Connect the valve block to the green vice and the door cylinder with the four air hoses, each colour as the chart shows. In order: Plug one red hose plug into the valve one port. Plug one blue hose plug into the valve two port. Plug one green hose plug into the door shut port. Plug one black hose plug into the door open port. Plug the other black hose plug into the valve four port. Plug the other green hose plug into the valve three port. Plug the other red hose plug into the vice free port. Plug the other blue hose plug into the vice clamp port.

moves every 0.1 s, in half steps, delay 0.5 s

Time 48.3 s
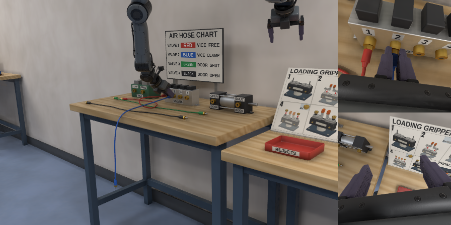C513 R613505584528574561593494464094e578461463 L501580721555564554570500429014e469469643

hold
hold
hold
hold
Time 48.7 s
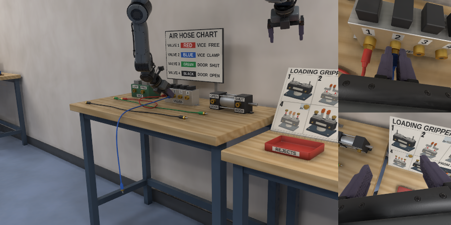C513 R613505584528574561593494464094e578461463 L501580721555564554570500429014e469469643

hold
hold
hold
hold
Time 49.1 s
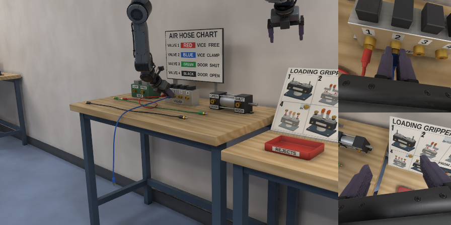C513 R613505584528574561593494464094e578461463 L501580721555564554570500429014e469469643

hold
hold
hold
hold
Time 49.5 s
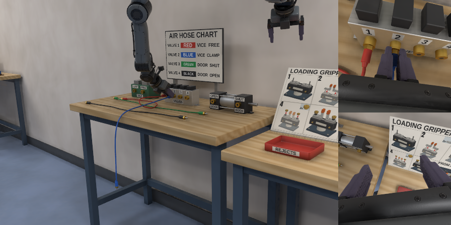C513 R613505584528574561593494464094e578461463 L501580721555564554570500429014e469469643

hold
hold
hold
hold
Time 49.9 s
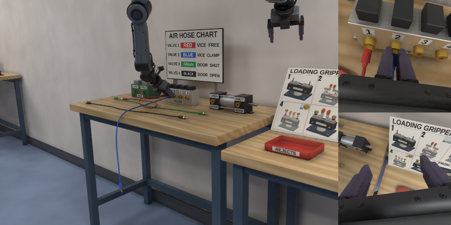C513 R613505584528574561593494464094e578461463 L501580721555564554570500429014e469469643

hold
hold
hold
hold
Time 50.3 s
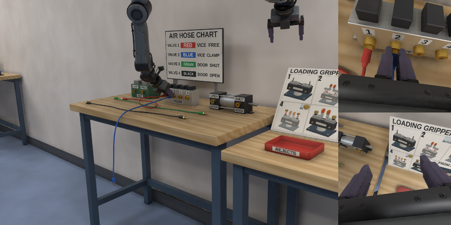C513 R613505584528574561593494464094e578461463 L501580721555564554570500429014e469469643

hold
hold
hold
hold
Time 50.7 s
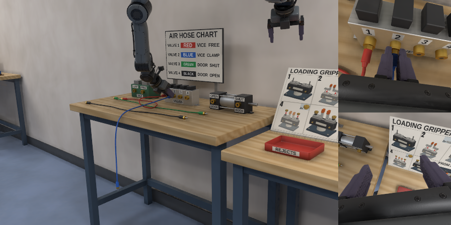C513 R613505584528574561593494464094e578461463 L501580721555564554570500429014e469469643

hold
hold
hold
hold
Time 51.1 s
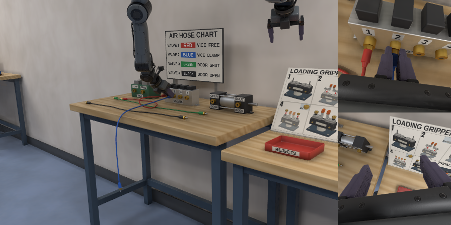C513 R613505584528574561593494464094e578461463 L501580721555564554570500429014e469469643

hold
hold
hold
hold
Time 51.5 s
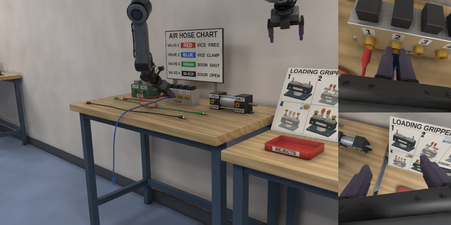C513 R613505584528574561593494464094e578461463 L501580721555564554570500429014e469469643

hold
hold
hold
hold
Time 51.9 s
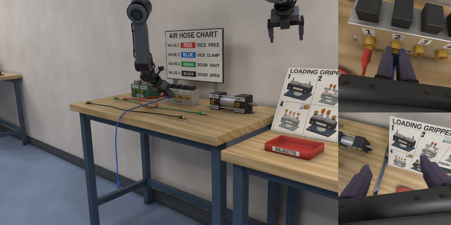C513 R613505584528574561593494464094e578461463 L501580721555564554570500429014e469469643

hold
hold
hold
hold
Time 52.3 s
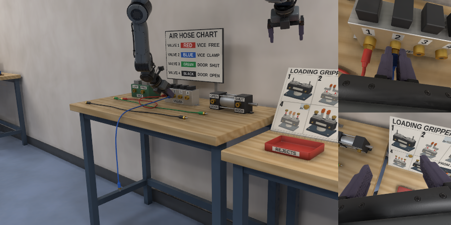C513 R613505584528574561593494464094e578461463 L501580721555564554570500429014e469469643

hold
hold
hold
hold
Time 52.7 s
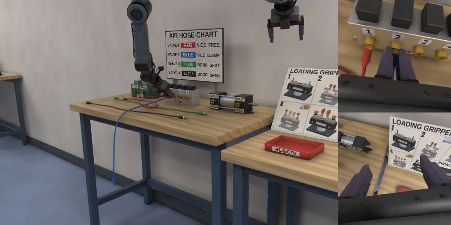C513 R613505584528574561593494464094e578461463 L501580721555564554570500429014e469469643

hold
hold
hold
hold
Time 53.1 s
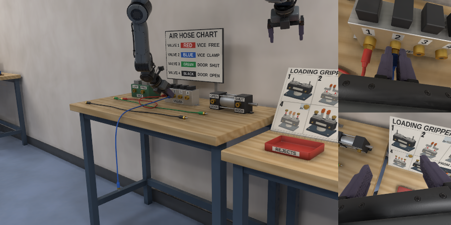C513 R613505584528574561593494464094e578461463 L501580721555564554570500429014e469469643

hold
hold
hold
hold
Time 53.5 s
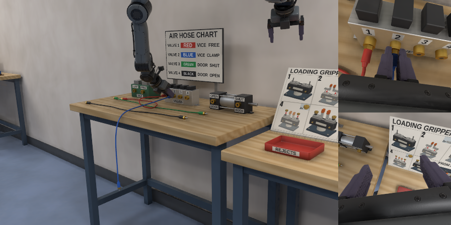C513 R613505584528574561593494464094e578461463 L501580721555564554570500429014e469469643

hold
hold
hold
hold
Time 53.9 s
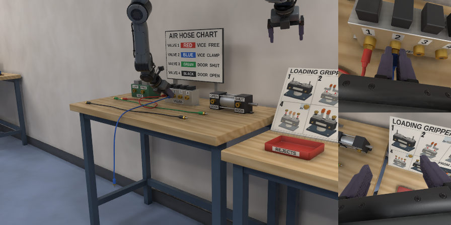C513 R613505584528574561593494464094e578461463 L501580721555564554570500429014e469469643

hold
hold
hold
hold
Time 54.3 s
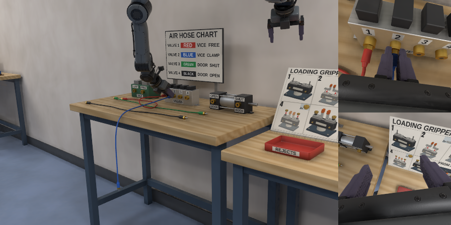C513 R613505584528574561593494464094e578461463 L501580721555564554570500429014e469469643

hold
hold
hold
hold
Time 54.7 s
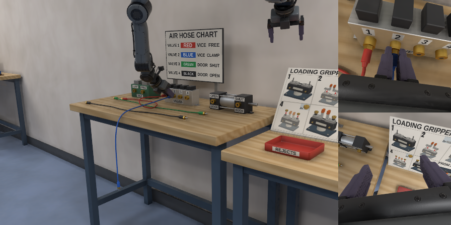C513 R613505584528574561593494464094e578461463 L501580721555564554570500429014e469469643

hold
hold
hold
hold
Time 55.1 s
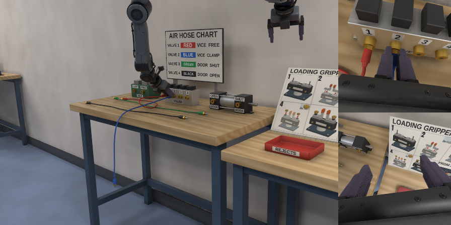C513 R613505584528574561593494464094e578461463 L501580721555564554570500429014e469469643

hold
hold
hold
hold
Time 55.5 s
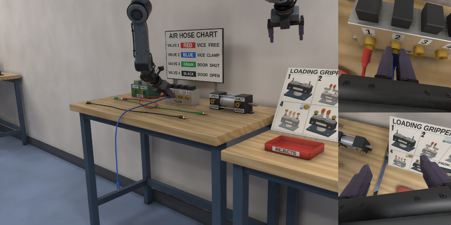C513 R613505584528574561593494464094e578461463 L501580721555564554570500429014e469469643

hold
hold
hold
hold
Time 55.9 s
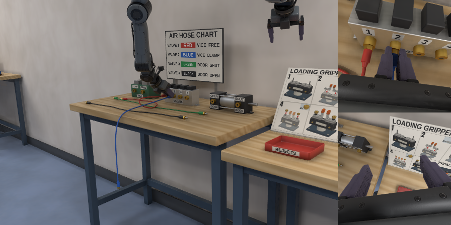C513 R613505584528574561593494464094e578461463 L501580721555564554570500429014e469469643

hold
hold
hold
hold
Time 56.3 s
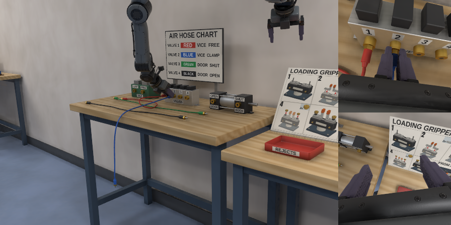C513 R613505584528574561593494464094e578461463 L501580721555564554570500429014e469469643

hold
hold
hold
hold
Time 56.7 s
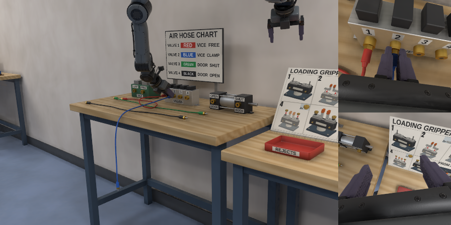C513 R613505584528574561593494464094e578461463 L501580721555564554570500429014e469469643

hold
hold
hold
hold
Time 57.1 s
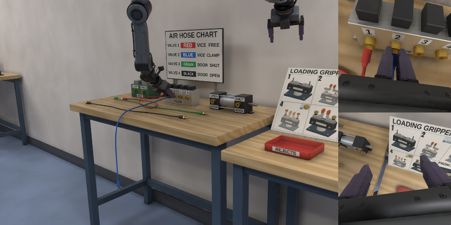C513 R613505584528574561593494464094e578461463 L501580721555564554570500429014e469469643

hold
hold
hold
hold
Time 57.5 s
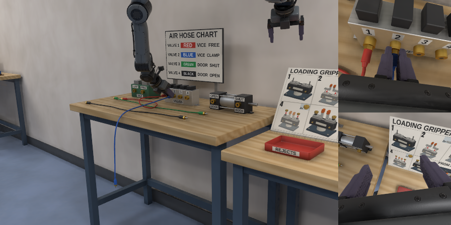C513 R613505584528574561593494464094e578461463 L501580721555564554570500429014e469469643

hold
hold
hold
hold
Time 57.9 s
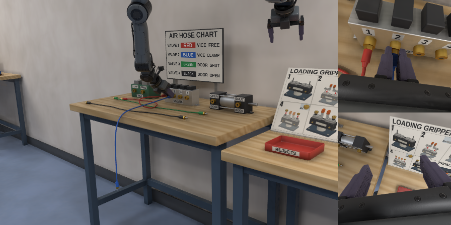C513 R613505584528574561593494464094e578461463 L501580721555564554570500429014e469469643

hold
hold
hold
L495500495500500500520
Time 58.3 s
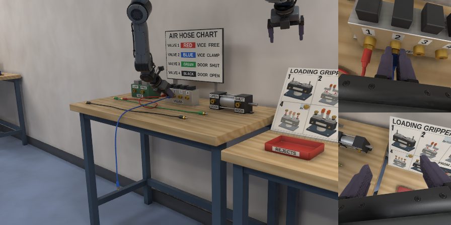C513 R613505584528574561593494464094e578461463 L501580721555564554570500429014e469469643

hold
hold
hold
L498500500
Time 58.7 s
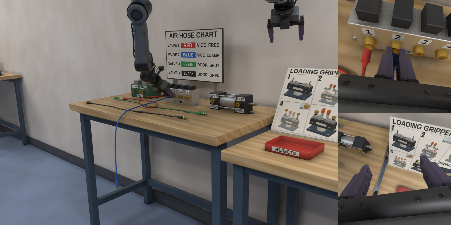C513 R613505584528574561593494464094e578461463 L501580721555564554570500429014e469469643

hold
L500494500
L493476493
L489458484500502500500
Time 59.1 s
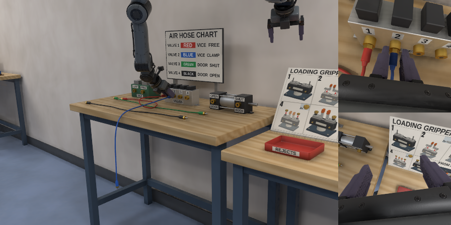C513 R612505584528574561593494464094e578461463 L500580720555564554570500429031e468469643

L492450467500512500500
L505452452500522500500
L518470444500528498500
L525488440500534498500
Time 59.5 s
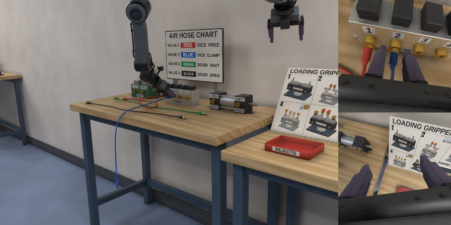C513 R613505584528574561593494464094e578461463 L500580720555564554570500429034e467468643

L531496439502536498500
L530496443502536498500
L528498442500536498500
L526498442500534498500
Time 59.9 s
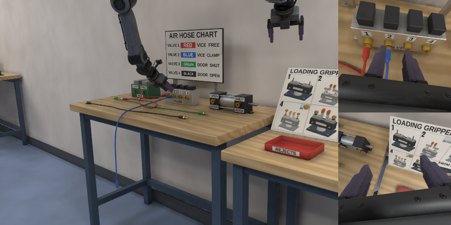C513 R612506584528574561593494464094e578461463 L499570713559564549564500423034e450456645

L528502442500534498500
L527504440500536498500
L527506440500536498500
L525510440500534498500
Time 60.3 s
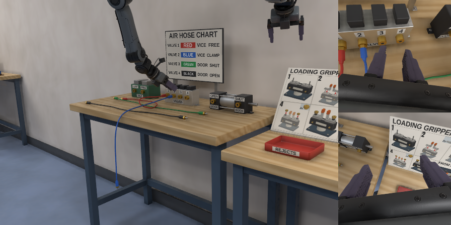C513 R612506584528574561593494464094e578461463 L505568700570563533542500409034e448453647

L525512440500534498500
L525514440500536498500
L524516443500536498500
L524518443500534500500
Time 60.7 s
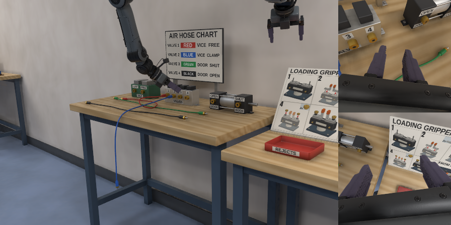C513 R612506584528574561593494464094e578461463 L511568687577562513516500401034e449452649

L521518441500534500500
L520516445498532498500
L518514454498528498500
L514510465500520500500
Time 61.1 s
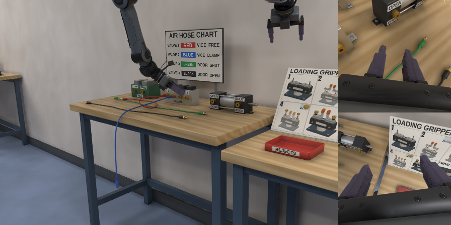C513 R612506584528574561593494464094e578461463 L517571673579561492489500401034e453453652

L505506483500510500500
hold
hold
hold
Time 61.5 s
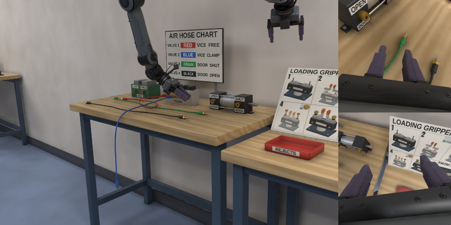C513 R612506584528574561593494464094e578461463 L522575660575560471464500407034e461456654

L515508493
L532516484
L548526475
L554534473500500502500
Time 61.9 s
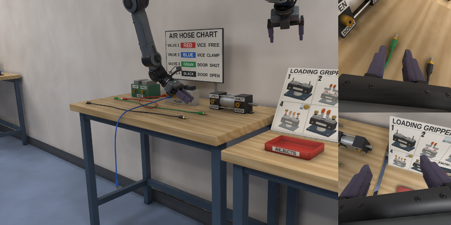C513 R612506584528574561593494464094e578461463 L524576656572560464455500411034e464457655

L548536477
L537536483
L520532490
L509524496
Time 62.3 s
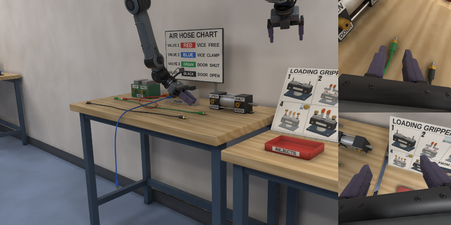C513 R612506584528574561593494464094e578461463 L530580653572560464455500411034e468461653

L500514500
hold
hold
hold
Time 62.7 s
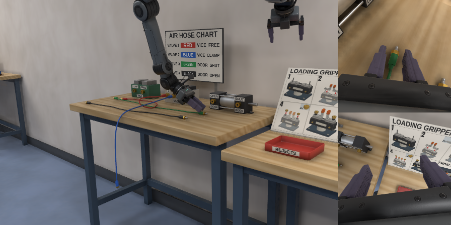C513 R612506584528574561593494464094e578461463 L538587649571560464455500411034e476467650

L500500500500500500466
hold
hold
hold
hold
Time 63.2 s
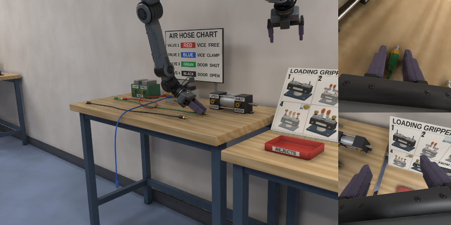C513 R612505584528574561593494464094e578461463 L538589648571560464455500411034e480470647

hold
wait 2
L496490501
L488470502
L482450503500496500500
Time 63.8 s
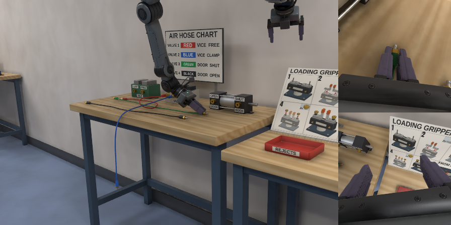C513 R612505584528574561593494464094e578461463 L538589648571560464455500411014e480470647

L484436499500488500500
L499442492500478500500
L518464486500470498500
L532482484500466498500
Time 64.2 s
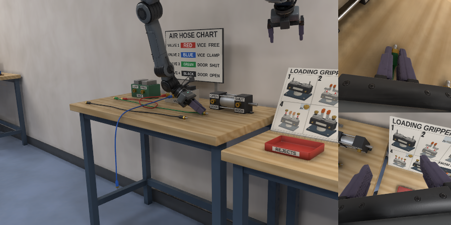C513 R613505584528574561593494464094e578461463 L538588648571560464455500411014e479469647

L535492483500464500500
L534496485500464500500
L535496483500466500500
L534496483500466500500
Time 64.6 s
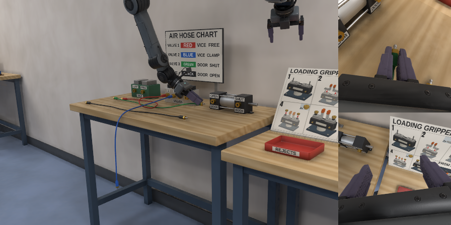C513 R612506584528574561593494464094e578461463 L535576648574561471464500407014e464458654

L532498486502464500500
L532498484502464500500
L532496484500464500500
L532496484500464500500
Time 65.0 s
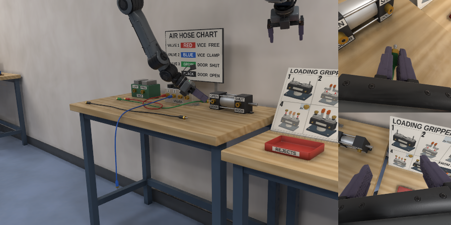C513 R612505584528574561593494464094e578461463 L544573644579561494493500400014e458461646

L531496482500466500500
L531496482500466500500
L532496484500464500500
L532500486500464500500
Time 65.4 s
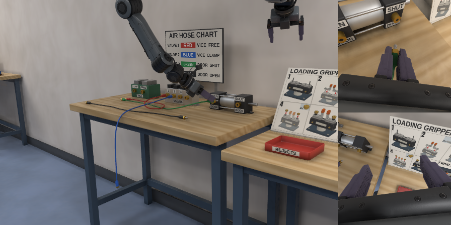C513 R612506584528574561593494464094e578461463 L550573641578561513517500401014e458465640

L534504487500464502500
L538512497500468502500
L545524510500476500500
L541532521500484500500
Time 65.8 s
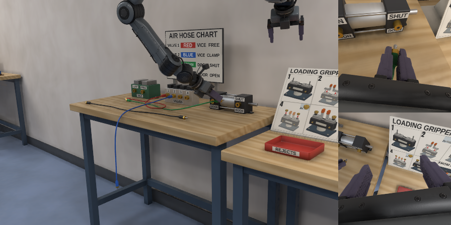C513 R612506584528574561593494464094e578461463 L557572638572561534542500409014e461472630

L533530524
L522522518
hold
hold
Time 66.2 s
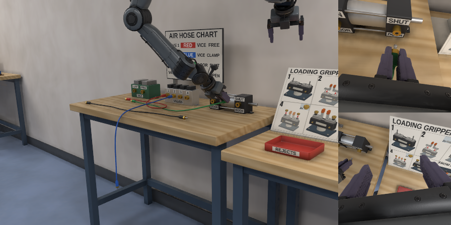C513 R612506584528574561593494464094e578461463 L566574636559561553567500425014e474482615

hold
hold
hold
L500500500500498500500
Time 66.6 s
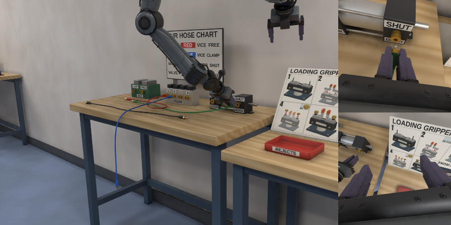C513 R613505584528574561593494464094e578461463 L572579640556561556570500429014e481484613

hold
hold
hold
hold
